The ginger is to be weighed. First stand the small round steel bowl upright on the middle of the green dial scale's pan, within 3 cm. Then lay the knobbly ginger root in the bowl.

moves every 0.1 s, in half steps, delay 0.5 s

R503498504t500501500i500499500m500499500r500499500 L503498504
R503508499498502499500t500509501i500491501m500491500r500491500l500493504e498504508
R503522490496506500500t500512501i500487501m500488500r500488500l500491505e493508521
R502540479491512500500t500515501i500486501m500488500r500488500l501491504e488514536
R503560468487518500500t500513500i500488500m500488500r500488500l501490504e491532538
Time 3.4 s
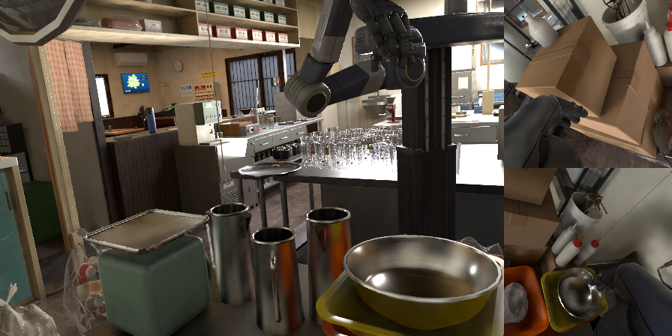C512 R564493439500600500519500402096t515488623i521606624m504606625r487607622l472604602e532504501 L652503437500600500481500598096t515512623i521394624m504394625r487393622l472396602e714490476

R503576461483524498500t500512500i500489500m500488500r500488500l500492502e501556528
R504584457480526499500t500513500i500490500m500488500r500488500l500487501e513574518
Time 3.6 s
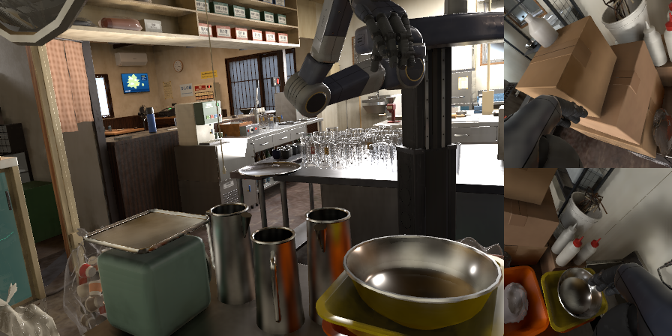C512 R564493439500600500519500402096t515491624i521602625m504604625r487604622l472603603e532504502 L652503437500600500481500598096t515512623i521394624m504394625r487393622l472396602e714489476

R505588455482526500500t500511500i500490500m500488500r500488500l500488500e524586506
R506586454481524501500t500504500i500498500m500499500r500495500l500494500
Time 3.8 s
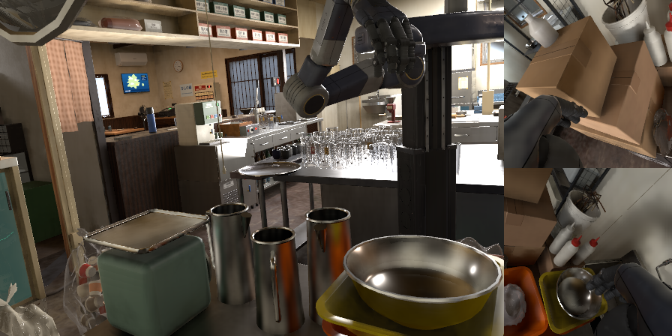C512 R564500435500600496513496401074t515503624i521590626m504593625r488593622l472594607e531505506 L652503437500600500481500598096t515512623i521394624m504394625r487393622l472396602e714489476

R505586453481526501500t501513498i500493499m500497499r500496500l500496500
R504586454480526503500t500499500i500498500m500499500r500498500l500498500
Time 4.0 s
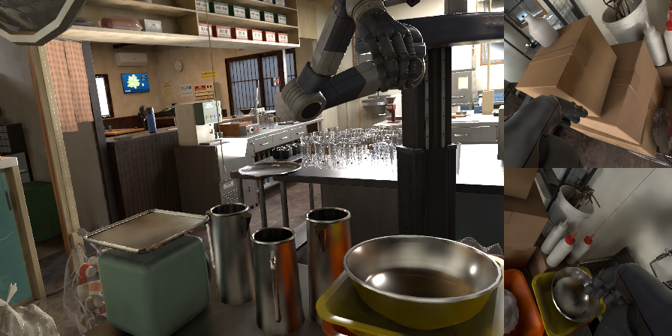C512 R564506431500600491506491401062t515508624i521585626m504587625r488587622l473590609e531510509 L652503437500600500481500598096t515512623i521394624m504394625r487393622l472396602e714489476

R503588456481526506500t501509498i500492499m500494499
R503590456481526506500t499496500i500501500m500497500e544566507
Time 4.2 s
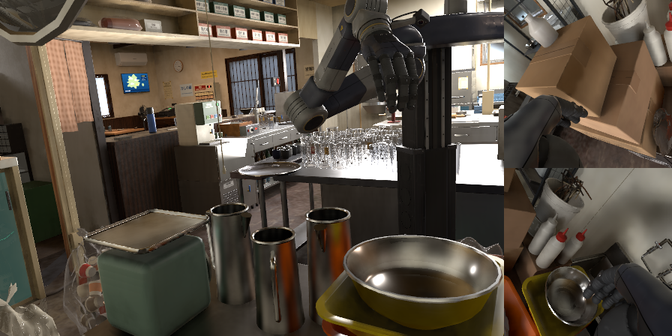C512 R564516426499599485496485401048t515516624i521578626m504579625r488579622l473580609e533519510 L652503437500600500481500598096t515512623i521394624m504394625r487393622l472396602e714489476

R504586459484524505500i500501500 L501500503
R501580464484522505500t499495501
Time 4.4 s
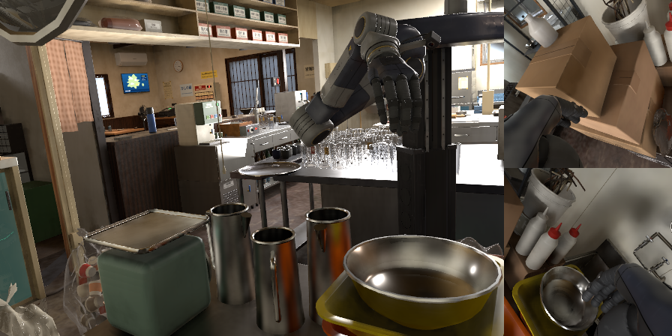C512 R564525420497598478487478403043t515519624i521577625m504579625r488577622l472578609e537528511 L652503437500600500481500598096t515512623i521394624m504394625r487393622l472396602e714489476

R497566471486520506500t500498501
R498548483491514504500
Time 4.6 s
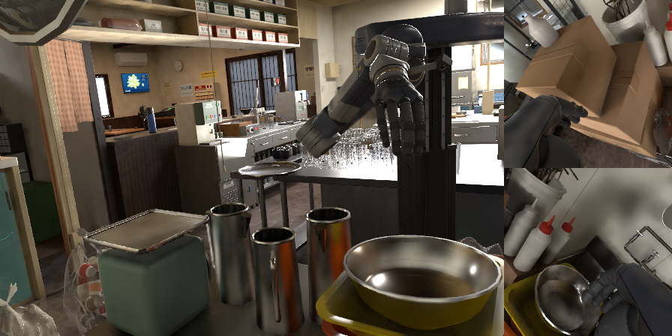C512 R564535415493596472478471407038t515522624i521573625m504576625r488575622l472577609e541536512 L652503437500600500481500598096t515512623i521394624m504394625r487393622l472396602e714489476

R497526494495508504500
hold
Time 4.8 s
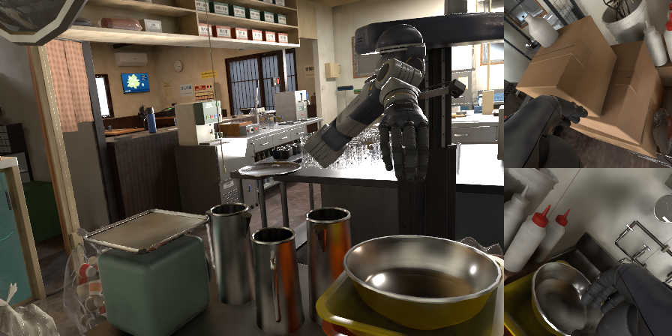C512 R564547408488593466469464412039t515520624i521574625m504575625r488575622l472577609e546543512 L652503437500600500481500598096t515512623i521394624m504394625r487393622l472396602e714490476

R501500503
hold
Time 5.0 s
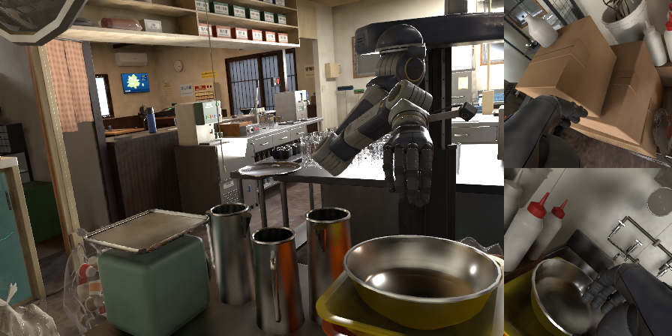C512 R564552406485592463464460416040t515519624i521574625m504575625r488575622l472577609e551548513 L652503437500600500481500598096t515512623i521394624m504394625r487393622l472396602e714490476

hold
hold
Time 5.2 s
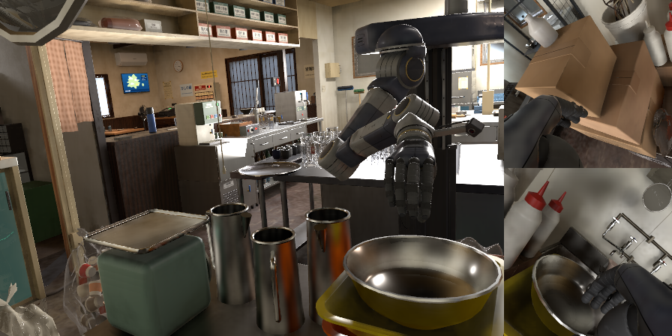C512 R563555405482591462462458417040t515519624i521574625m504575625r488575622l472577609e553550514 L652503437500600500481500598096t515512623i521394624m504394625r487393622l472396602e714490476

hold
R503496504
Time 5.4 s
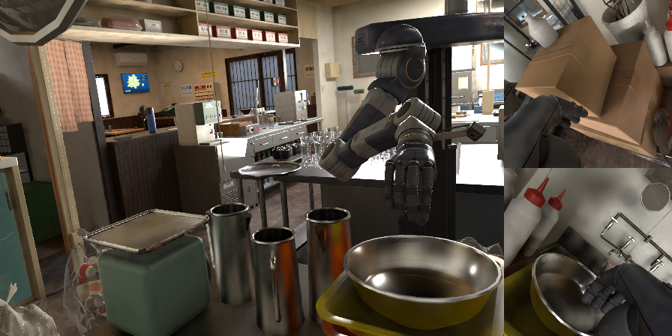C512 R563556405482591462462458418040t515519624i521574625m504575625r488575622l472577609e554551514 L652503437500600500481500598096t515512623i521394624m504394625r487393622l472396602e714490476

hold
hold
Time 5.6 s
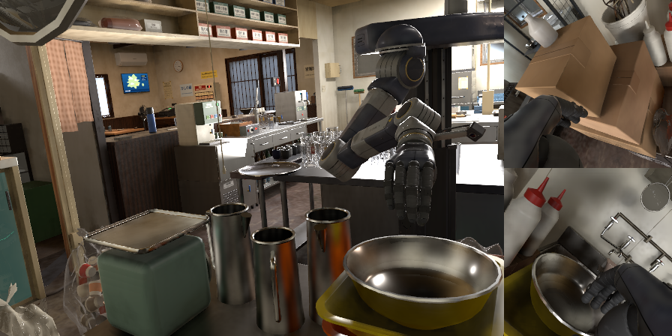C512 R563556405482591462462458418040t515519624i521574625m504575625r488575622l472577609e554551514 L652503437500600500481500598096t515512623i521394624m504394625r487393622l472396602e714490476

R501500503t500501500r500499500l500499500
R499512497t500505500i500495500m500496500r500495500l500495500e499498502
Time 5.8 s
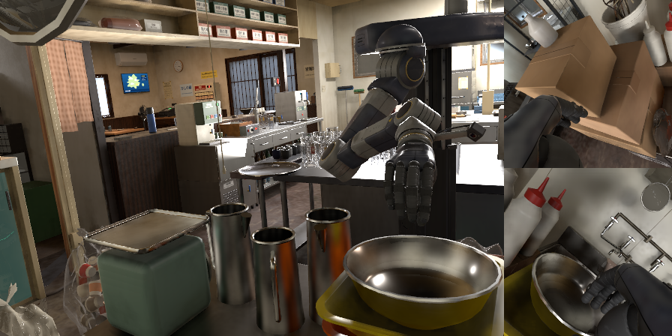C512 R563556404482591462462458418040t515519624i521574625m504575625r488575622l472577609e554551514 L652503437500600500481500598096t515512623i521394624m504394625r487393622l472396602e714490476

R497528492t500505500r500495500l500495500e503502504
R495540488499500497500t500505500i500495500m500496500r500495500l500495500e507508504
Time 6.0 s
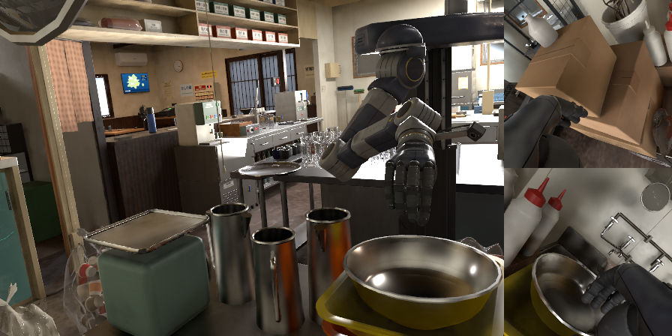C512 R563556405482591462462458418040t515519624i521574625m504575625r488575622l472577609e554551514 L652503437500600500481500598096t515512623i521394624m504394625r487393622l472396602e714490476

R492546485t500504500i500495500m500492500r500495500l500495500
R493542487t500504500i500496500m500496500r500495500l500495500
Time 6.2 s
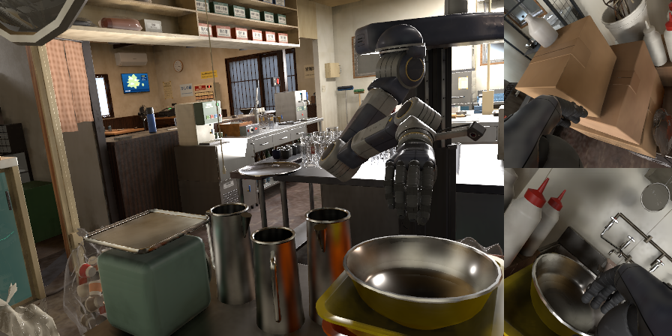C512 R563556405482591462462458418040t515519624i521574625m504575625r488575622l472577609e554551514 L652503437500600500481500598096t515512623i521394624m504394625r487393622l472396602e714490476

R496532491t500504500i500495500m500496500r500495500l500495500
R498516495t500505500i500496500m500496500r500496500l500496500
